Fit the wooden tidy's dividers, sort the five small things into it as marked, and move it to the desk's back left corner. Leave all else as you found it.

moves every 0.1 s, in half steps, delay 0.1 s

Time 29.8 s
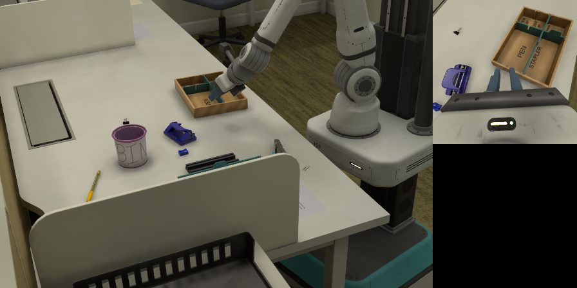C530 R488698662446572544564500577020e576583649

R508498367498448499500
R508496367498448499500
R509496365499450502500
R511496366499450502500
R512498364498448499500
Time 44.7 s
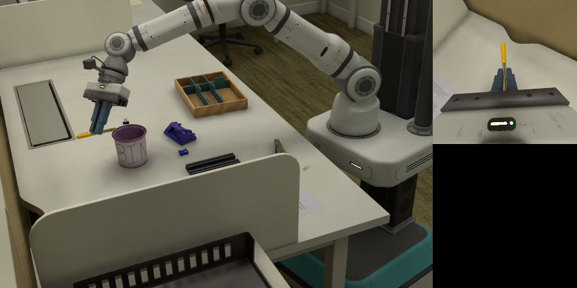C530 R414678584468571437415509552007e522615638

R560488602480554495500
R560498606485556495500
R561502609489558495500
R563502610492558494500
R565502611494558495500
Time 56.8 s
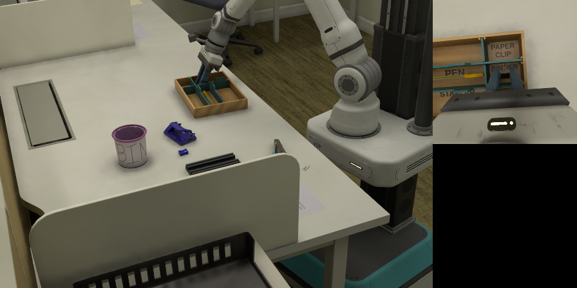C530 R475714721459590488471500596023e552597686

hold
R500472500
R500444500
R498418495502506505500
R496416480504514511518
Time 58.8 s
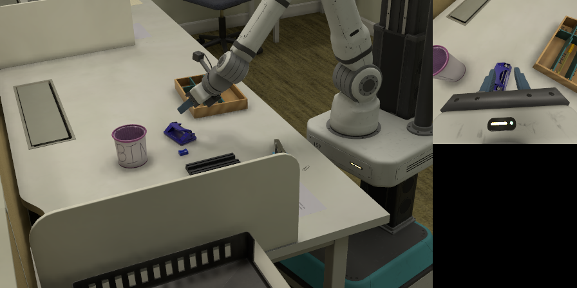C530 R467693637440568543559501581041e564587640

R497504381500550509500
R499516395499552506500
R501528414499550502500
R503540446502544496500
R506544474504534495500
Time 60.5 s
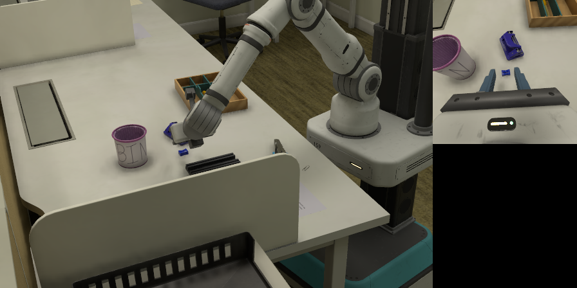C530 R467702608471565571593501537041e542607611

R488540530500492500500
R486550533500492500500
R491546523500494500500
R498536510
R498526504
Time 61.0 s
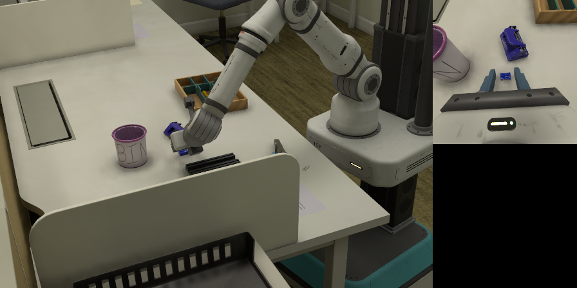C530 R465712614468565569591500542041e539609612

R500514500
hold
hold
R500498500500500500460
hold
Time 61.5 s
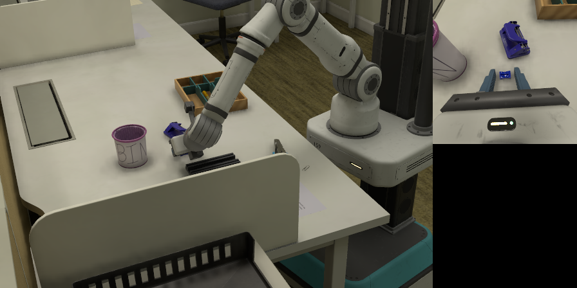C530 R465715614468565569591500542041e538611611

R500500500
hold
hold
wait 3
R500472500
R499444502500496500500
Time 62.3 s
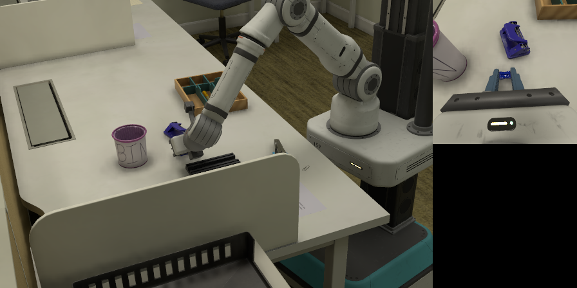C530 R465715614468564569591500542024e538611611

R498418504494484499500
R499414511489468499500
R502422537488454497500
R509440564487446494500
R515466594492446489500
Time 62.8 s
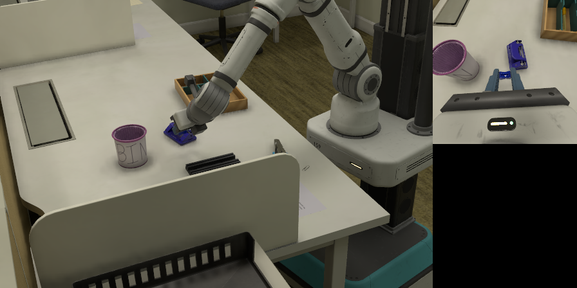C530 R465697617455569558580502559024e551597623

R522484612494450488500
R523498619497454488500
R526500623496458489500
R525502625496462494500
R525500625497466496500
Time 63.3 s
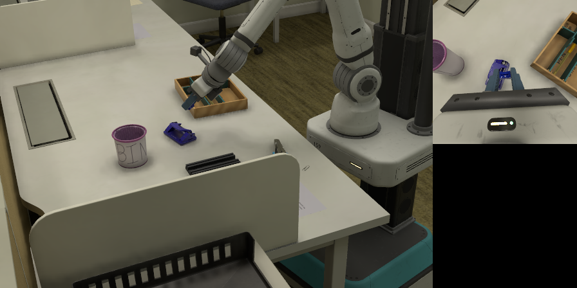C530 R470692645443576531548501588024e570585645

R525500625498468499500
R524500627499470502500
R526500627498470504500
R524500627500470504500
R524498627501470507500
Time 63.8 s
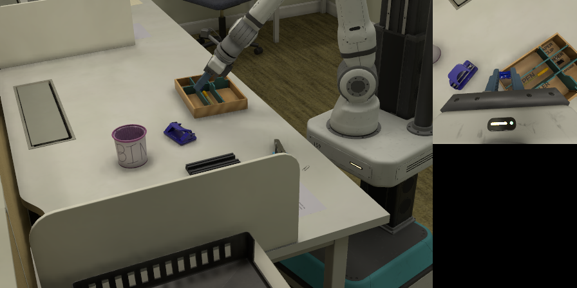C530 R476693678437577511520502598024e579583656

R521498628502470510500
R522496626503468512500
R522498626504466515500
R522506617501464516500
R518516602501466516500
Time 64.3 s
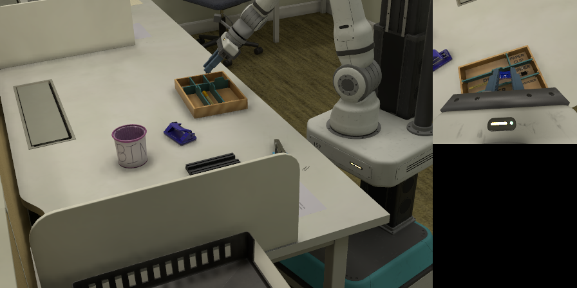C530 R482692710429570493491501600024e574585671

R511532565499474511500
R506542529497484505500
R501532507497492501500
hold
R500500500
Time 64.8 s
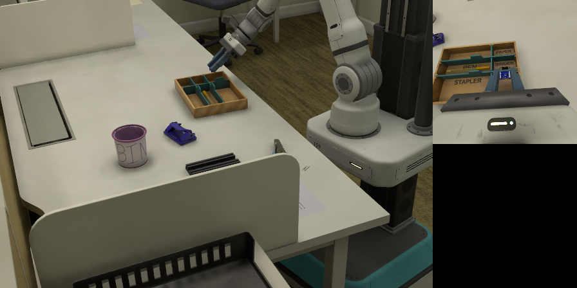C530 R485699725427564477471500596024e567593689

hold
R500502500
R500516500
R500530500
R498540499
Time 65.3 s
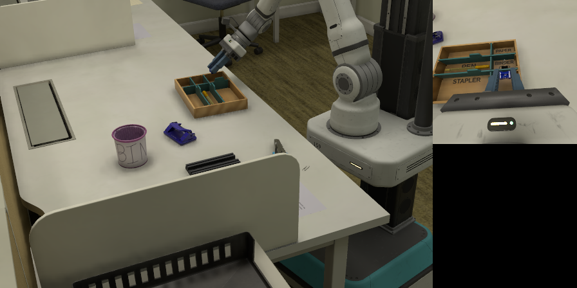C530 R485701725427564477470500596024e566593690

R501538498502500501500
R501534498
R500528500
R500524500
R500520500500500500510
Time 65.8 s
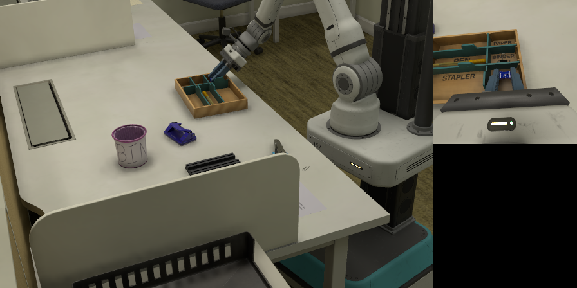C530 R485710725426564478471499596024e562597695

R500512500500500500509
R500504500
hold
hold
hold
R500474500
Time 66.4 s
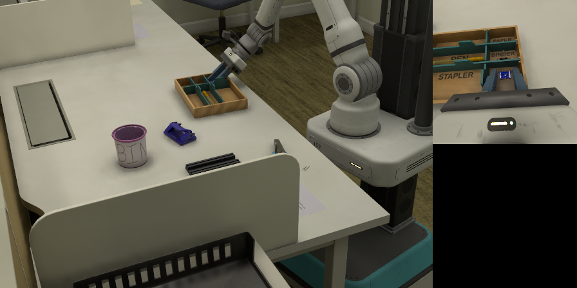C530 R485712725426564478471499596033e561598696

R499446497
R493434483497508496500
R485444462494518493514
R475468426491530487500
R473490399489538481500
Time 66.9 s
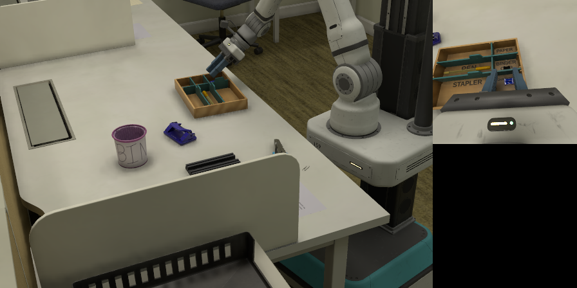C530 R484703723427565479474501597033e566592687

R480504384486544478500
R492506386485546480500
R504504385486546482500
R513506380488548483500
R521504377488546483500
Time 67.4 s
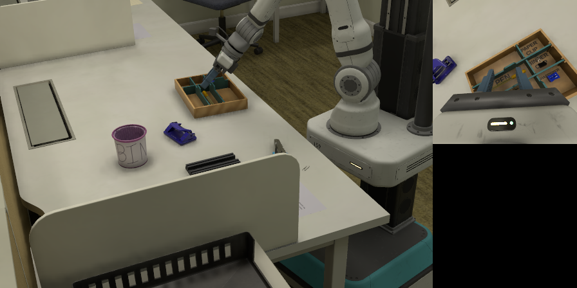C530 R480701694435576499515515598047e571585666

R526504375490542484500
R532504378493540488500
R538508379493542488500
R543506381494544488500
R549506384497544488500
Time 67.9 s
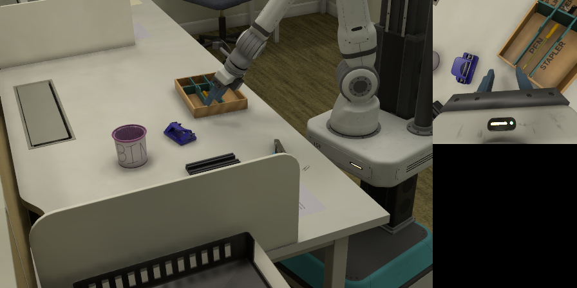C530 R487702662448584516554518583047e579583653

R555504384501544489500
R559504386502544490500
R565504391506548492500
R571504397508550493500
R580502403512546493500
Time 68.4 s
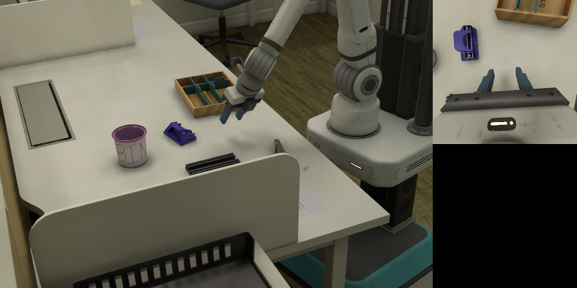C530 R502703633466587535583511554047e578583643

R588500409517542493500
R595500417522542495500
R595500426526542497500
R581500441523536498500
R560500458519528498500
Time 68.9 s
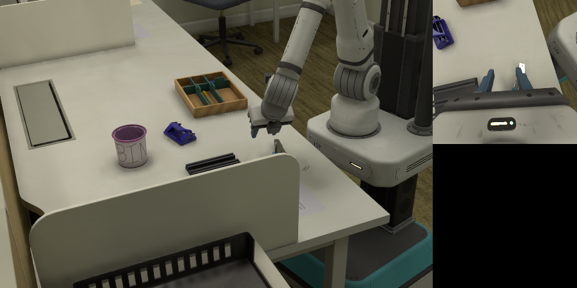C530 R523703612485582556597503523047e573588625

R533500478512516499500
hold
hold
hold
hold
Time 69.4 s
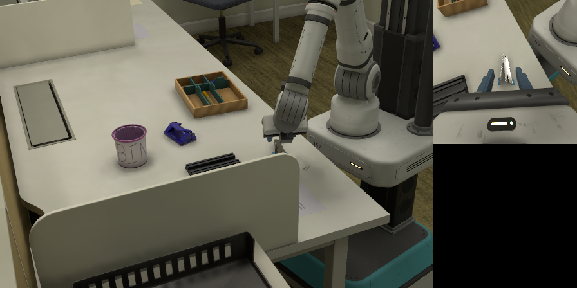C530 R534702604496574567600500506047e572590618

hold
hold
R498502499
hold
hold
hold
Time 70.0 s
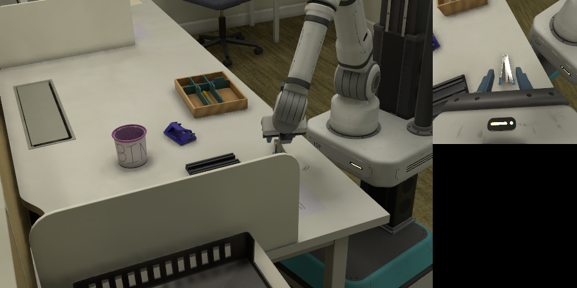C530 R533703604496574567600500507047e572591617

R499510515500502500500
R501524531500504500500
R500534542499504502500
R500538542499504502500
R499538530
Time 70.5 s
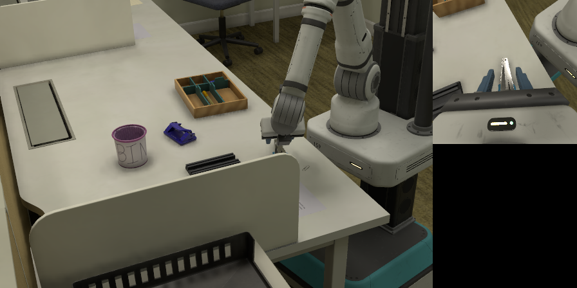C530 R533708610497575566600501504047e570591618

R499534515
R500526504
R501518503
hold
hold
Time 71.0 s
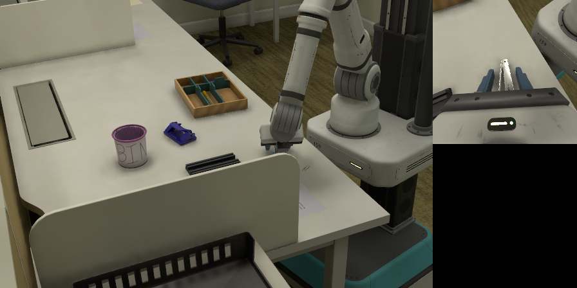C530 R533715614497575567600501503047e566593615

hold
R500500500498500499467
hold
R500500500
hold
hold
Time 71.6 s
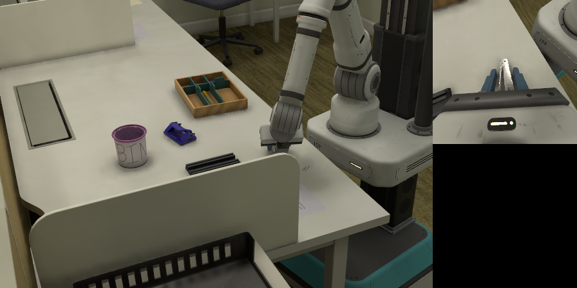C530 R533715614497575566600500503031e566593615

hold
hold
hold
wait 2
R500476500
R497452507
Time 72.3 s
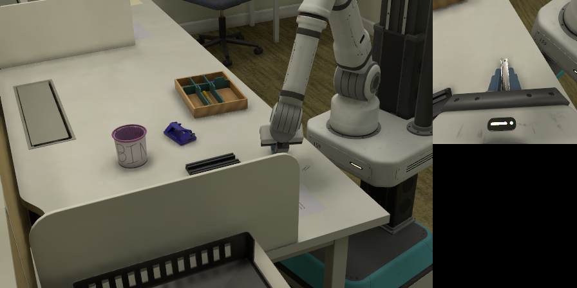C530 R533715614498575566600500503016e566593615

R485446535500498500500
R473458567502494501500
R462472595502490501500
R455480607500490500500
R452486615500490500500
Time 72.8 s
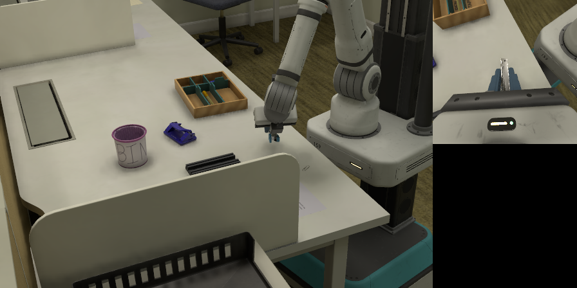C530 R528705625495575566600501507016e571587628

R450488614502488501500
R453486613502488501500
R453486613502488501500
R452486615502488501500
R452488615502488501500
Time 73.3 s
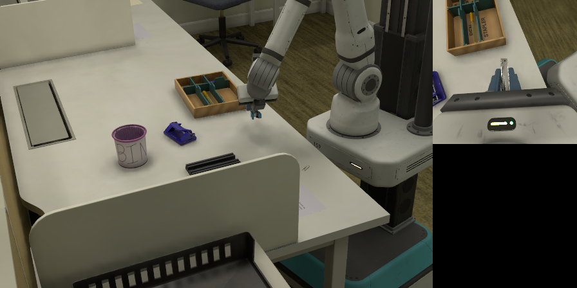C530 R516701655489575565599500516016e574584642

R450488614500488500500
R451486612500488500500
R453486608502488501500
R457490599502490501500
R468504571502492501500
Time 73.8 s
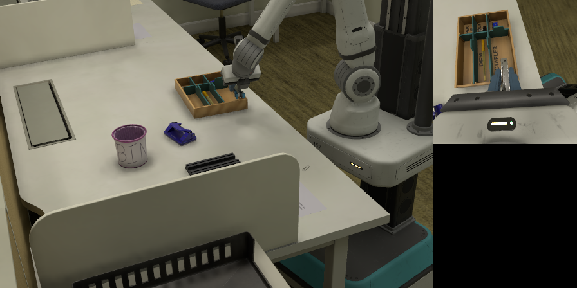C530 R504698684483575564597500526016e574583651

R479514543
R489514519
R497506507
hold
hold
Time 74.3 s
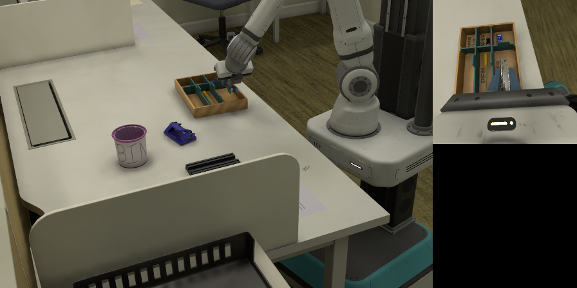C530 R499700695480574564596500529016e570584654

R498516499
R500530500
R500540500499498502500
R500538500
R500536500
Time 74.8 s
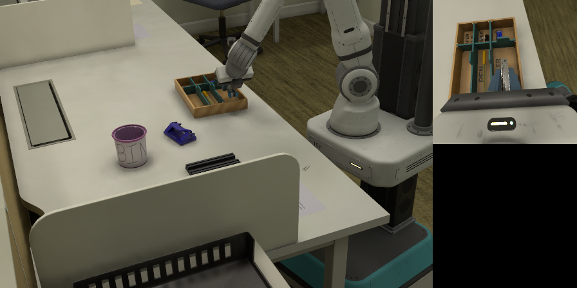C530 R499705695480574564595501530016e566586654

R500530500498500499500
R501524498
R500518500500500500520
hold
R500502500
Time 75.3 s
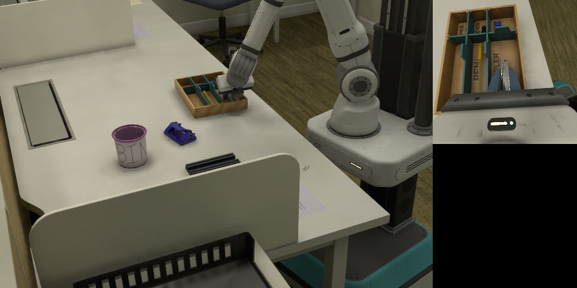C530 R499713695479575563595501530020e558588655

hold
R500500500
hold
hold
R500470500
R499442497500498500480
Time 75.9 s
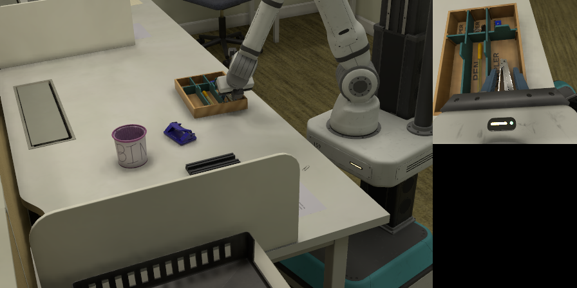C530 R499713695479575563595501530036e558588655

R488432488501486498500
R476446475503472495500
R462470460505456489500
R455490450509444486500
R452502442509438486500
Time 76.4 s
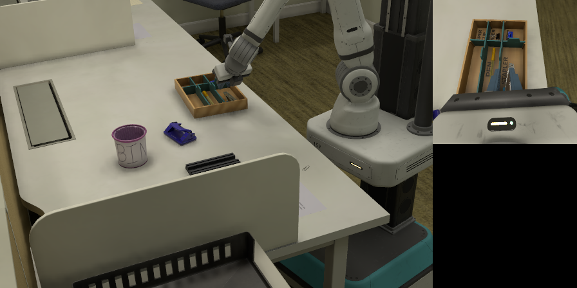C530 R495700690471574560588497547016e571584653

R459504438509436486500
R466504433510436485500
R474506430511438485500
R482504431513438486500
R491502436513438486500
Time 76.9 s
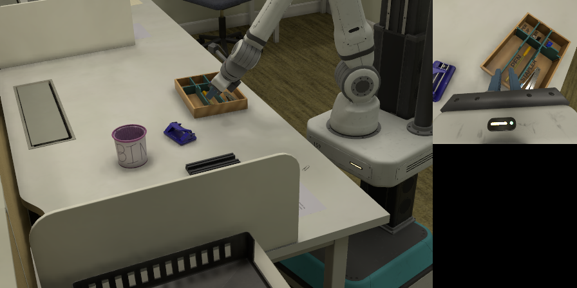C530 R485701674451575545549481585016e571584651

R494502437513438486500
R498504435513438486500
R501504432515438487500
R504502431516438490500
R509502431516438490500
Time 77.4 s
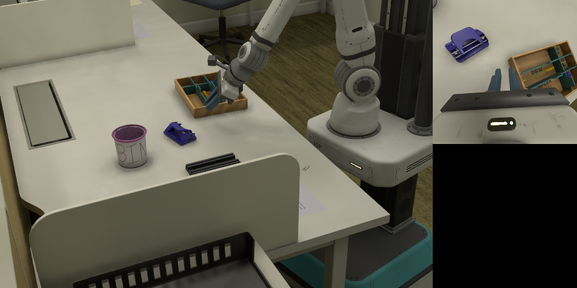C530 R483702657441577524495466594016e575583650

R513504431516438490500
R516504430516436490500
R518502429517436493500
R521502433517438493500
R525502434517438493500
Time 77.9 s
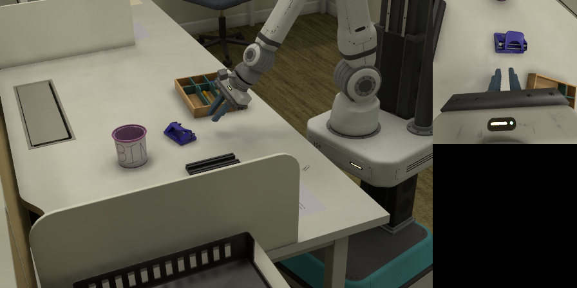C530 R486703640440580504448457574016e579583649

R526502437516438494500
R527502438518438495500
R531502439518438495500
R532502442517438497500
R536502444519438498500
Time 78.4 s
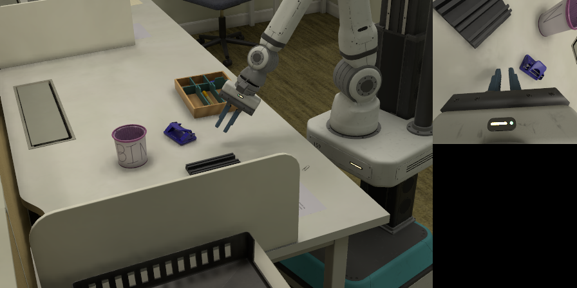C530 R494704622448584484416451522016e581582648

R537502445519438498500
R539502446519438498500
R538500447516438499500
R541502451516438499500
R541502455518438500500
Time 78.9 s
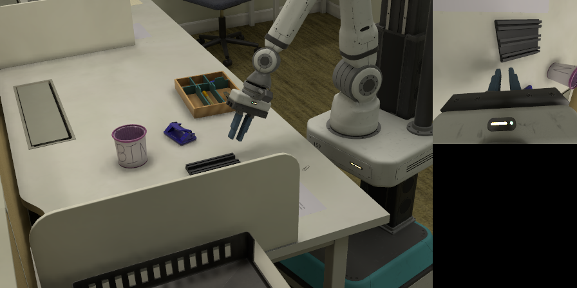C530 R503705608461588473418453466016e582582647

R542502458520436501500
R543502461518436500500
R543502465518438500500
R544504468518438500500
R548504470517438501500
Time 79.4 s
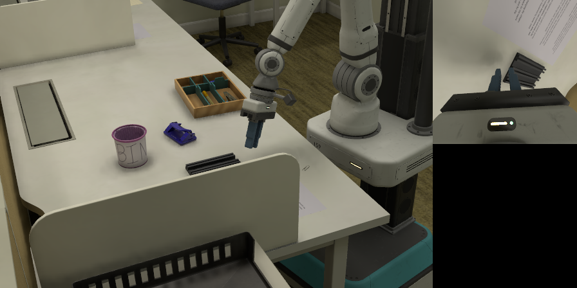C530 R514705598477593471451463421016e583582646

R552502470517438501500
R555502473517438501500
R555502478518438500500
R557504483518438500500
R557502487518438500500
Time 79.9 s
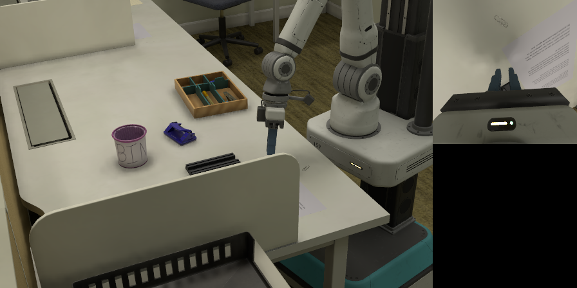C530 R527706591491597477502477403016e584582644

R557502492518438500500
R554502493518438500500
R554502495517438501500
R552502494517440501500
R546502496515446501500
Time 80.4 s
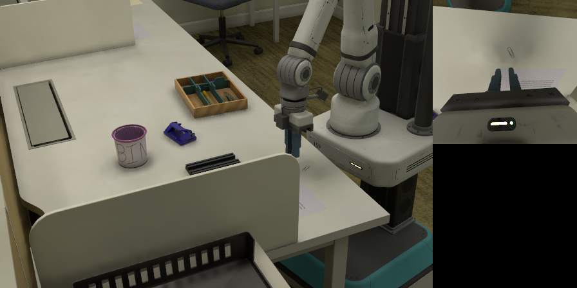C530 R542707588499600490554493416016e586582642

R535502497513456500500
R519502498509474500500
R507500499
hold
hold
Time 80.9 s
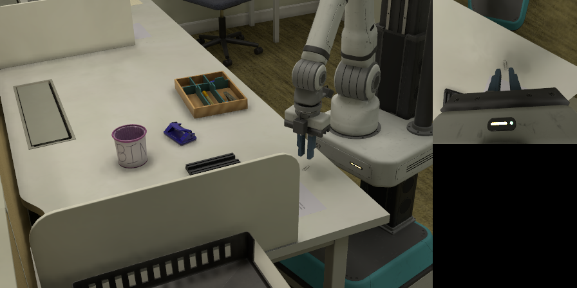C530 R549707587500600500578500437016e587582641

hold
R500518500498500499500
R500534500497502496500
R501542498
R501538498
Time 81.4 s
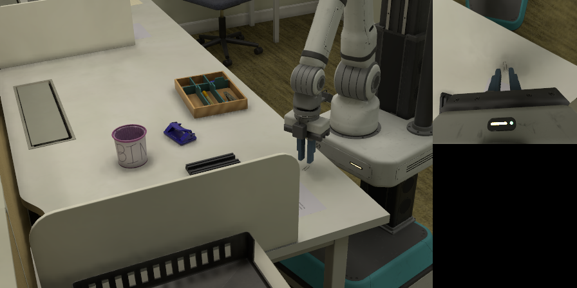C530 R549712587501600499577498436016e585583638

R502530501
R500522500
hold
R500506500
hold
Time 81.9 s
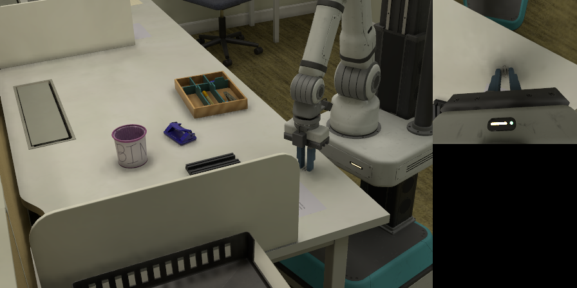C530 R549717587501600499577499436016e582584633

hold
R514504489500492500500
R530504479500482500500
R549504468500472500500
R557502465499466497500
R557502469499466497500
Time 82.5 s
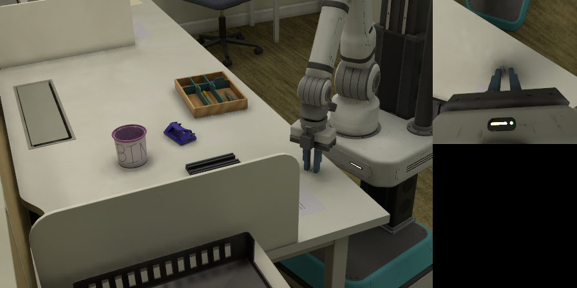C530 R555717583500600500583500445016e583584632

R546502478499472497500
R528504489498484499500
hold
hold
R502504501501500498500
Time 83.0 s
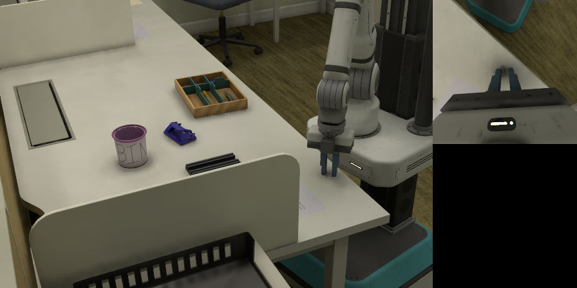C530 R564717579501600499592499462016e586584631

hold
hold
R509504495500508500500
R519504489500518500500
R528504482500526500500
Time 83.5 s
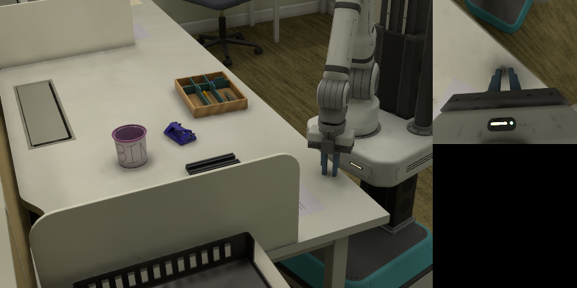C530 R565717578501600499592499460016e586584631

R532504480499532497500
R533502478499536497500
R528504478498538499500
R526504479500538500500
R524504478501538498500
